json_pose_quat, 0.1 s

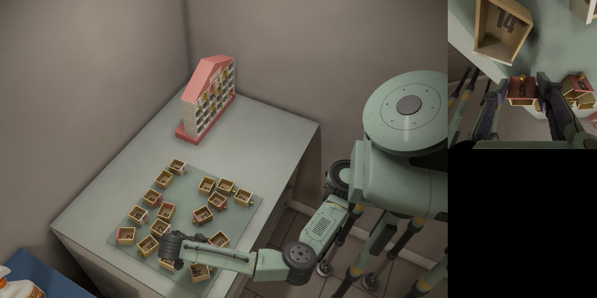R 634 270 70, -30 -46 -84, 84 -55 0, 49. Base. Camera 431 787 1255, 18 -62 -76, -97 -26 -1
{"arm": {"position": [0.634, 0.270, 0.070], "rotation": [0.135, 0.843, 0.456, -0.252], "gripper": 0.049}, "base": [0.000, 0.000, 0.000]}

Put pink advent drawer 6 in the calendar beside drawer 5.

{"arm": {"position": [0.635, 0.237, 0.108], "rotation": [0.146, 0.824, 0.489, -0.247], "gripper": 0.040}}
